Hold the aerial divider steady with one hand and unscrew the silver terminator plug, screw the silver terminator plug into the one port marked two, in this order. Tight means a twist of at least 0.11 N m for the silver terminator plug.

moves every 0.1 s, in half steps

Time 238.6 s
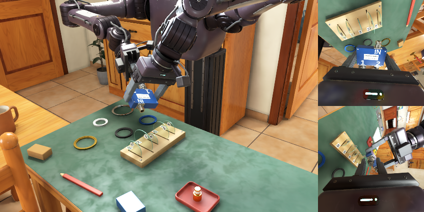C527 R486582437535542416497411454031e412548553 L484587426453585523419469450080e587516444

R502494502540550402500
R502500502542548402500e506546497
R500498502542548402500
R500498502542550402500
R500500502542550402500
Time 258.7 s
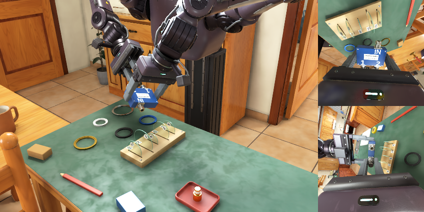C527 R482579439536542417441579515019e435499549 L484587426453585523420469449080e587515444

R463484484
R468488481
R478490482
R489496489
R499498494
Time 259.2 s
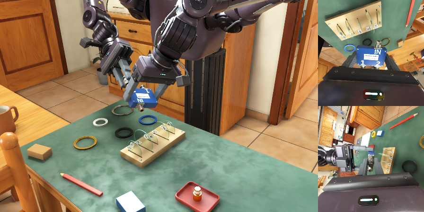C527 R475578433536542417441579515019e433500549 L484587426453585523420469449080e587515444

hold
hold
hold
R502500504
R502502502
R504504498
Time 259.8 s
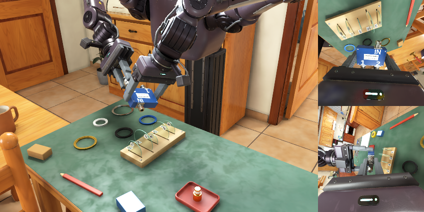C527 R476578433536542417441579515019e433500548 L484587426453585523420469449080e587515444

R504502496
R502500500
Re505500492
hold
hold
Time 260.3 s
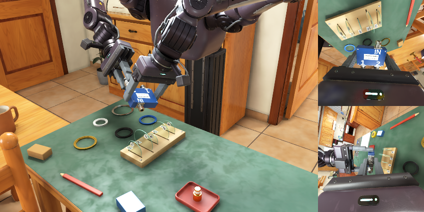C527 R476578432536542417441579515019e434500547 L484587426453585523419469449080e587515444

R500500500
R500500496503504494500
R500498498516520459500
R500498500532540423500
R500498502540548406500e446558514
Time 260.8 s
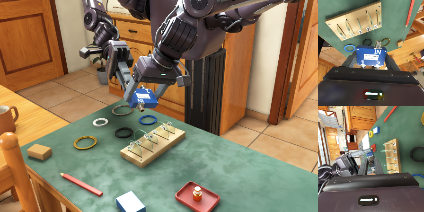C527 R476579431536543417480590538019e430505548 L484587426453585523420469449080e587515444

R500498502540548404500
R500498502538548403500
R500496502538550403500
R502496502540550404500
R502496500540548404500
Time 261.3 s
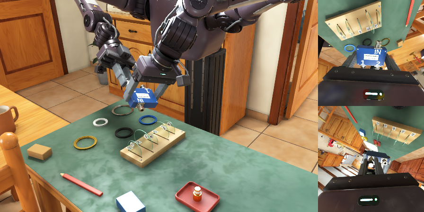C527 R476579432536543417572543554019e418519552 L484587426453585523420469449080e587516445

R500498500538548403500
R500498500538550403500
R500498502540550404500e486548501
R500496502540550404500
R500496500540550404500
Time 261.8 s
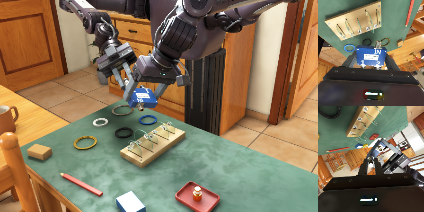C527 R476579432536543417585449511019e413533553 L484587426453585523420469449080e587515444

R500498500540550404500e494548497
R498498500540550404500
R498496500540550404500
R500496502540550404500
R500498502538550403500e500548500
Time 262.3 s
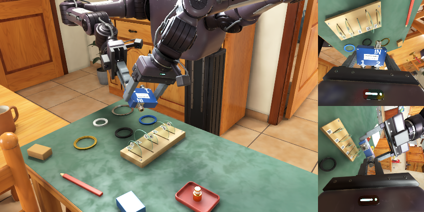C527 R476579432536543417504410456019e412547554 L484587426453585522420469449080e587515445

R500498500540550404500
R500498500540550404500
R500498500540550404500e506548497
R500498502540550404500
R500496502540550404500
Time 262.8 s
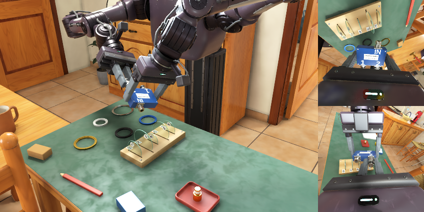C527 R476579432536543417419471450019e413559554 L484587426453585523420469449080e587515444

R500498500540550404500e513544493
R500498500540550404500
R500498500540550404500
R500498502540550404500e519546494
R500498502540550404500
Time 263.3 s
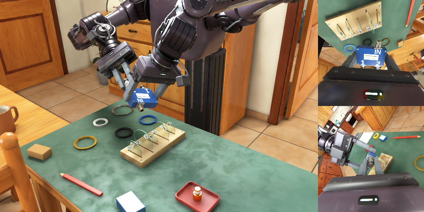C527 R476579431536543417422563499019e417572552 L484587426453585523420469449080e587515445

R500496502540550404500
R500496502536546409500
R500498500522528444500e515522495
R500498502506510481500
R500496502500502498500
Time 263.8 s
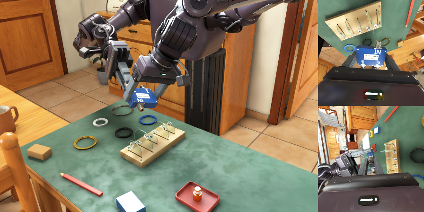C527 R476579431536542417468589532019e422580551 L484587426453585522420469449080e587515445

hold
hold
R500498502498500500512
hold
hold
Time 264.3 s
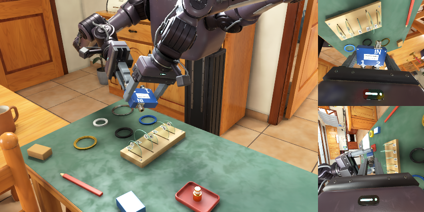C527 R476579431536542417468589532025e422580551 L484587426453585523420469449080e587515445

hold
R502498504497496508500
R502498504481480542500
R502498504466460579500
R502498504460452594500
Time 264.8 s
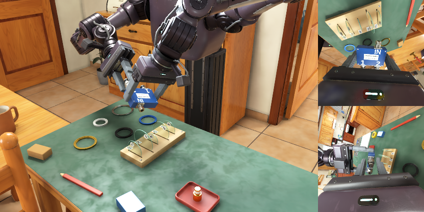C527 R476578431536542417431572507031e419576552 L484587426453585523420469449080e587515445

R502498504458450598500e477450504
R502498504457450600500
R500498504458450598500
R502498504458450598500
R500498504458450598500e485452505
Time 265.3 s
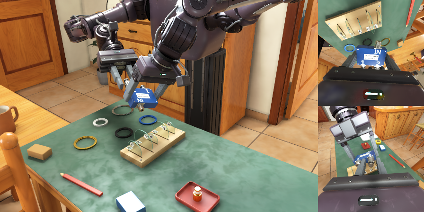C527 R477579431536542417414481453031e414564553 L484587426453585523420469449080e587515444

R500498504458450598500
R500498502458452598500
R500498504458452598500e494448499
R500498504458450598500
R500498504458450598500
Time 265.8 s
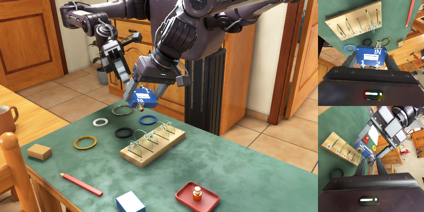C527 R477579431536542417494412453031e412550554 L484587426453585523420469449080e587516445

R500498504458450598500
R500498504458450598500
R502498504457450600500e507448493
R502498502458452598500
R500498502458452598500
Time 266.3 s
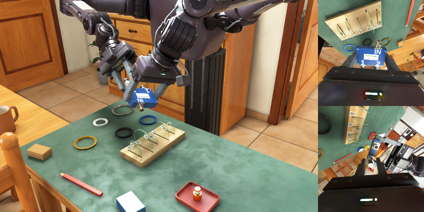C527 R477579431536542417582443506031e412537553 L484587426453585523420469449080e587515445

R500498504458450598500e513450493
R500496504458450598500
R500498504458450598500
R500500504458450598500
R500498502458450598500e523452488
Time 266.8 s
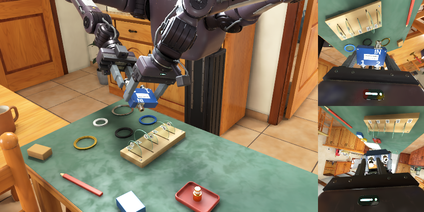C527 R477579431536542417576539552031e416524552 L484587426453585523420469449080e587515445

R500498502458450598500
R500496504458452598500
R500498504458452598500
R500498504458450598500e538454484
R500498502462454593469
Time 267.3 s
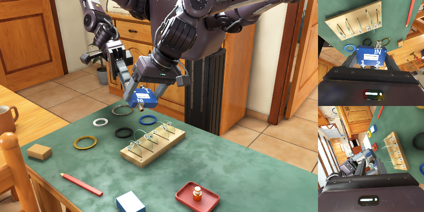C527 R476579431536542417484591539031e425510550 L484587426453585523420469449080e587516445

R500498502476472558500
R500498504492490519500
hold
hold
hold
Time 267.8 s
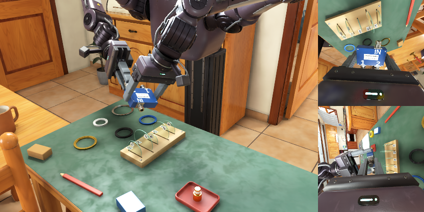C527 R476579432536542417466589531019e428507549 L484587426453585523420469449080e587516445

R502498502503504492500
R502498502517522457500
R500498502532540421500
R500498504540548406500
R500498504540548402500e469548507
